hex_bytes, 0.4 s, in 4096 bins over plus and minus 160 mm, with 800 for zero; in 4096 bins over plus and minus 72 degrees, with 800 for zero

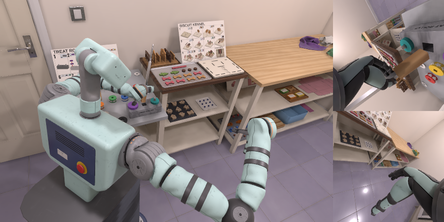R 396 675 600, 0 100 0, 53 0 85, 81, tips 13 -10 103, 18 89 104, 3 90 105. L -66 760 1087, -34 33 88, -94 -16 -30, 7, tips 13 -29 104, 20 -49 105, 5 -49 104. Base. Camera 942, 5 65 75, 100 -8 0

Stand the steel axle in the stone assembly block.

8008008008008008000008008008008008008008008008009157C58767E581F7CEFFF800800800800800800800800800800800800
